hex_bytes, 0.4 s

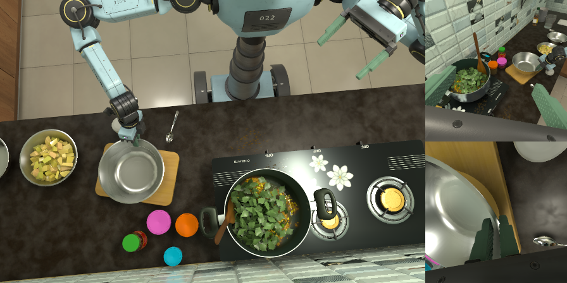R -297 1181 253, -2 93 -37, 19 37 91, 11. L 279 678 338, -68 42 -60, -57 22 79, 110. Camera 1276, -1 98 21, 100 1 0

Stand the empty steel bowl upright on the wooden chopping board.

80180380C7E27FB7E5ACF800800800800800800000
